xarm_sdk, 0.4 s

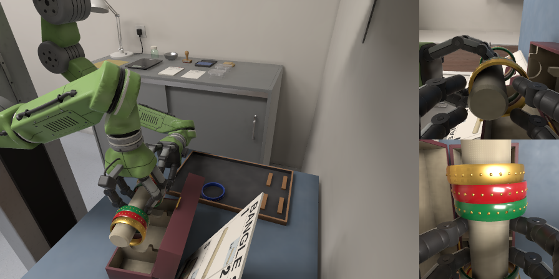R 490 -121 140, 0 0 -100, -98 -17 0, 32, tips 18 -24 146, 18 24 145, -18 24 145, -18 -24 146. L 474 -30 135, 17 -98 5, 1 -5 -100, 45, tips 18 30 146, 18 -31 146, -18 -30 146, -18 31 146. Base. Camera 770 -428 536, -30 79 -53, 94 35 -1
right.set_servo_cartesian([489.5, -120.6, 139.8, -179.9, -0.3, -80.0])
right.set_gripper_position(218)
right.move_thumb(18.4, -24.2, 145.5)
right.move_index(18.4, 24.2, 145.4)
right.move_middle(-18.4, 24.3, 145.4)
right.move_ring(-18.4, -24.2, 145.5)
left.set_servo_cartesian([474.2, -29.7, 134.8, -87.0, 0.2, -169.9])
left.set_gripper_position(302)
left.move_thumb(18.2, 30.2, 146.2)
left.move_index(18.4, -30.5, 146.3)
left.move_middle(-18.4, -30.2, 146.3)
left.move_ring(-18.4, 30.6, 146.1)
base.move(0.0, 0.0, 0.0)

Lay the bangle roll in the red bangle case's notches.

right.set_servo_cartesian([489.4, -120.4, 140.4, -179.9, -0.3, -80.0])
right.set_gripper_position(117)
right.move_thumb(18.4, 4.8, 132.6)
right.move_index(18.4, -18.4, 121.9)
right.move_middle(-18.4, -17.8, 122.8)
right.move_ring(-18.4, 17.8, 122.6)
left.set_servo_cartesian([474.1, -29.7, 134.9, -86.9, 0.2, -169.9])
left.set_gripper_position(249)
left.move_thumb(18.2, 26.4, 146.4)
left.move_index(18.4, -25.5, 146.5)
left.move_middle(-18.4, -25.1, 146.4)
left.move_ring(-18.4, 25.4, 146.2)
base.move(0.0, 0.1, 0.0)
